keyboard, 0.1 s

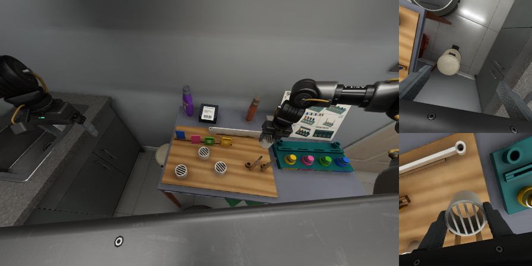R 348 578 362, 0 100 0, 98 0 -20, 57. L -421 373 262, 0 100 0, -100 0 -3, 110. Base. Camera 711, 0 82 57, 100 0 0

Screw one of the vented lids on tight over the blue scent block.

R> d22 r3 s5 q4 x10
